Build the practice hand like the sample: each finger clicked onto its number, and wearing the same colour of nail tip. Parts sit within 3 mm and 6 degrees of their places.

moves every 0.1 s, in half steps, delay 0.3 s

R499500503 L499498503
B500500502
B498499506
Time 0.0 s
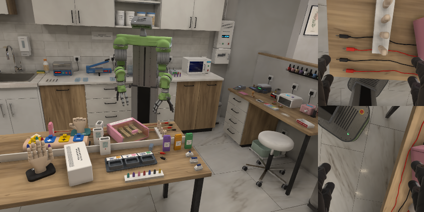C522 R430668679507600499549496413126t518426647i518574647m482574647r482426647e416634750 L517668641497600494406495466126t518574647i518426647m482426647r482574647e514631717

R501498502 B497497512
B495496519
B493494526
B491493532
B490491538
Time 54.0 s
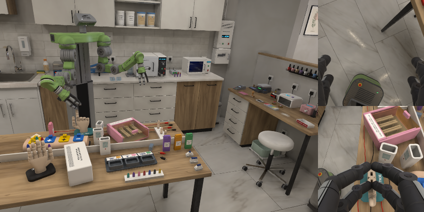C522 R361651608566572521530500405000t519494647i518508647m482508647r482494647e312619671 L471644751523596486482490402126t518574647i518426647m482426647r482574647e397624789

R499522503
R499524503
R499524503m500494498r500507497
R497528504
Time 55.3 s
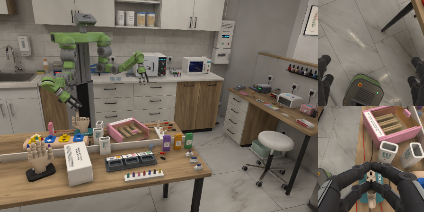C522 R362654609566572520530499405000t519494647i518507646m482506646r482494647e312621671 L471644752523596485482489402126t518574647i518426647m482426647r482574647e397624788

R443482463500552500500t500484501i500516501m500517501r500481500
R431496449500568500500t500486501m500515501
R423510438500580500500
R419520431500584500500i500503500
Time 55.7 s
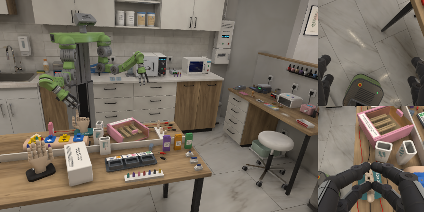C522 R359650605568572514520500402003t519490646i518509646m482509646r482492646e310621672 L471644750523596486482490402126t518574647i518426647m482426647r482574647e397624788

R415524428498586501500m500501500r500499500
R414524426498588501500
R414520426498588501500t500501500r500501500
R413520429498588501500m500499500
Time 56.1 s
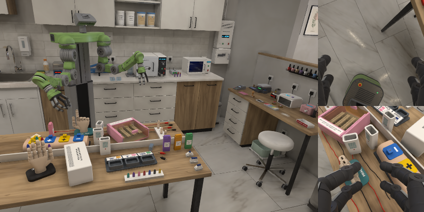C522 R343651592566572478468501405030t519477647i518523647m482523647r482476647e304628679 L471644751523596486482490402126t518574647i518426647m482426647r482574647e397624789

R413522429498588501500
R415522428496588502500
R416520425496588502500
R417522427498586501500e517492456
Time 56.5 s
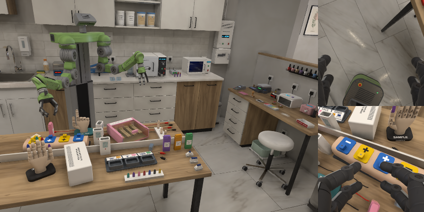C522 R325656575541573445419501441030t519477647i518523647m482524647r482477647e303633683 L471644751523596486482490402126t518574647i518426647m482426647r482574647e397624789

R423518435498580501500e517486443 Le502500499
R433516443499570503500
R449508457499554503500
R466506471498538501500
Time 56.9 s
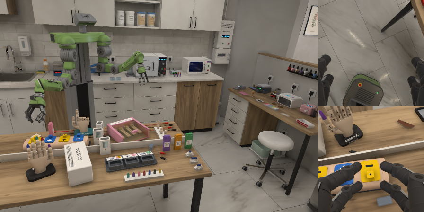C522 R306661559502572431400501498029t519478647i518523647m482523647r482477647e305633678 L471644751523596486482490402126t518574647i518426647m482426647r482574647e397624788

R483502486498522501500
hold
hold
R500498504
